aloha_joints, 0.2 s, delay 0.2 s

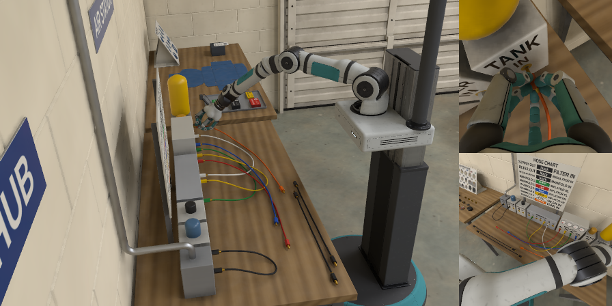R joints 43 76 52 -124 -22 -95, 732 -521 65, 65 -19 -74, -76 -15 -63, 16, tips 0 -20 146, 11 -4 142, 9 10 143, -9 10 143, -12 -5 143. Torso joints 774. Base. Camera 804 1659 1118, -9 -87 -49, -99 13 -5
[0.750, 1.320, 0.916, -2.168, -0.376, -1.656, 0.10, 0.000, -0.020, 0.146, 0.011, -0.004, 0.142, 0.009, 0.010, 0.143, -0.009, 0.010, 0.143, -0.012, -0.005, 0.143, 0.774, 0.000, 0.000, 0.000]

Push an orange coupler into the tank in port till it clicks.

[0.744, 1.346, 0.879, -2.202, -0.382, -1.622, 0.10, 0.000, 0.008, 0.127, -0.018, 0.006, 0.116, -0.011, -0.016, 0.115, 0.011, -0.015, 0.116, 0.018, 0.006, 0.117, 0.774, 0.000, 0.000, 0.000]
